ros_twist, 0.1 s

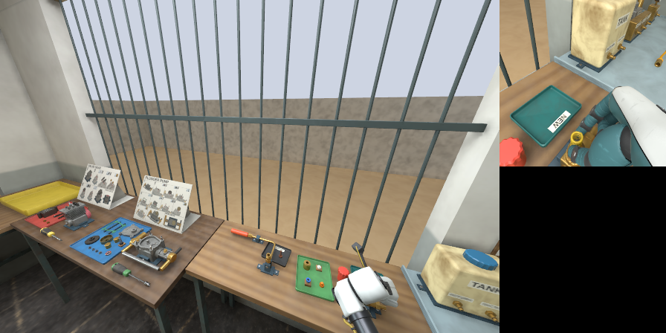R 474 -476 110, 49 -6 -87, -13 -99 0, 4, tips 15 31 125, 16 57 126, 7 45 63, -10 43 56, -22 42 51. Base. Camera 88 -12 735, 94 -7 -35, -7 -100 0

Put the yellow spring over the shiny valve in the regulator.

twist: {linear: {x: 0.004, y: -0.001, z: -0.027}, angular: {x: 0.00, y: 0.00, z: 0.00}}
gripper: {position: 0.000}
thumb: {thumb_x: 0.000, thumb_y: 0.000, thumb_z: 0.000}
index: {index_x: 0.000, index_y: 0.000, index_z: 0.000}
middle: {middle_x: 0.000, middle_y: 0.000, middle_z: 0.000}
ring: {ring_x: 0.000, ring_y: 0.000, ring_z: 0.000}
little: {little_x: 0.000, little_y: 0.000, little_z: 0.000}
cmd_vel: {linear: {x: 0.000, y: 0.000}, angular: {z: 0.00}}
